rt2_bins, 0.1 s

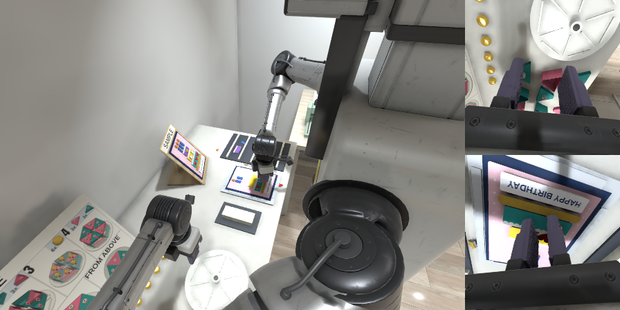R 274 -251 51, 0 0 -100, -53 85 0, 15. L 354 193 184, 0 0 -100, -100 -6 0, 44. Base. Camera 111 383 763, 32 -67 -67, -92 -40 -4

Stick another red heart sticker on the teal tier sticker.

0 130 125 126 128 128 140 255 128 128 128 128 128 128 135 128 128 128
